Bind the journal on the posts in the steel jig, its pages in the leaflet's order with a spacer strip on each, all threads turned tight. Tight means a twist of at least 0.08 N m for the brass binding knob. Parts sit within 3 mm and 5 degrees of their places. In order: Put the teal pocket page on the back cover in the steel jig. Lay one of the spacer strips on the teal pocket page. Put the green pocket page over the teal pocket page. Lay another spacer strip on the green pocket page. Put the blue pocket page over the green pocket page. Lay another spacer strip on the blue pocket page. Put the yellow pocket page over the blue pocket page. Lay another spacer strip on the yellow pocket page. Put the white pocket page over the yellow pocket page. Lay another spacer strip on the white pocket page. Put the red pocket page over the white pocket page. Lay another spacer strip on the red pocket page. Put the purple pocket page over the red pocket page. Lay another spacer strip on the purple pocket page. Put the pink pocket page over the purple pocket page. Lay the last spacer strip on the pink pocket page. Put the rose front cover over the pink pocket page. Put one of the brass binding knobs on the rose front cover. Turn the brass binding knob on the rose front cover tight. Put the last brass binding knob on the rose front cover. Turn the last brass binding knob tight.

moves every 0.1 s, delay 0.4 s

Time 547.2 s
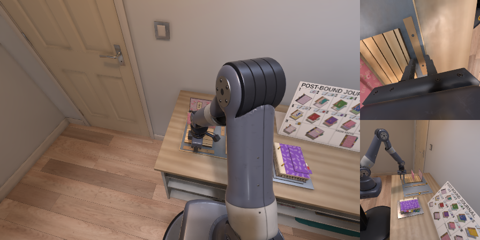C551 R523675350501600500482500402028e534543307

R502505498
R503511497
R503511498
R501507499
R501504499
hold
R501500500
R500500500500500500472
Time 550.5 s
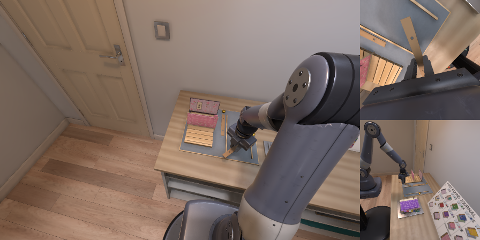C551 R571660340500600501562501422019e559533291

R533495493500483500500
R534495493500483500500
R538497492500482499500
R540500491500483499500
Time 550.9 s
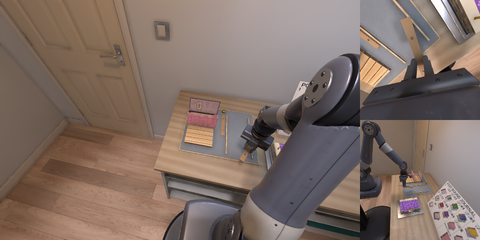C551 R583658338500600500579500439019e563533289

R541504491499487500500
R538507492499491500500
R528508494500494499500
R518506496
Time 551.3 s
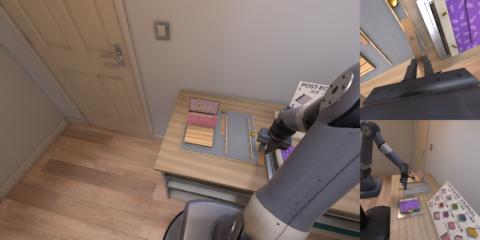C551 R601657334500600501594501465019e572535288

R509502498500499499500
hold
hold
hold
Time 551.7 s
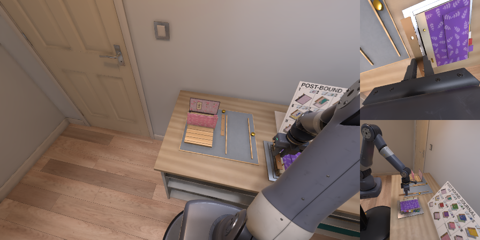C551 R615660331499600500597501477019e579538289

hold
R499500499
R498500499
hold
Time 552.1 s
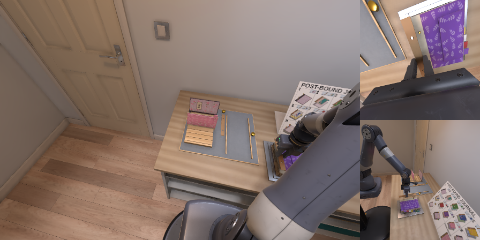C551 R617660331500600500597500478019e579538289

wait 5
R510501500501500500500
R519502500
R514504500
R505504500
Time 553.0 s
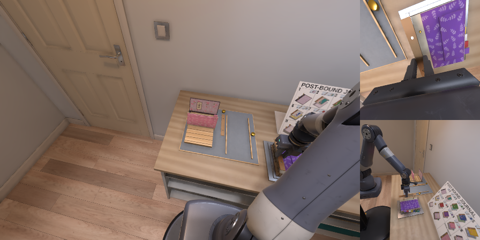C551 R616660331500600500597500478019e579538289

R500504500
R499504500
R500504499
R500504499
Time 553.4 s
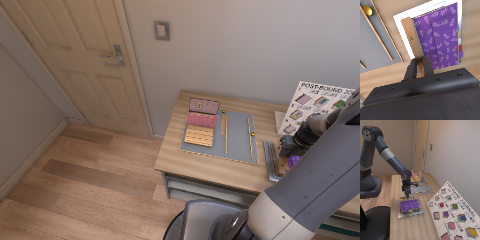C551 R622662331500600501597501478019e583540290

R500505500
R500504500
R500502499
hold
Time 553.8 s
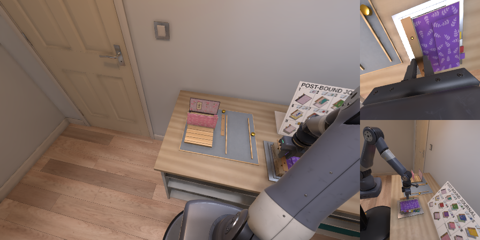C551 R622663331500600501597500478019e583541291

hold
hold
R499506500
R499512500
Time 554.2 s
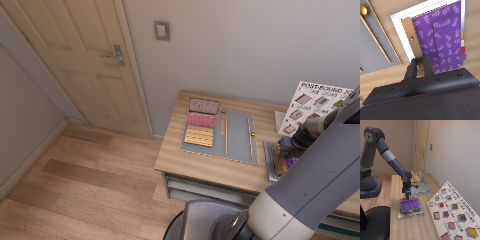C551 R622665331500600501597500478019e584542292

R500510499
hold
R500500499500500500500
hold
R500500499500500500510
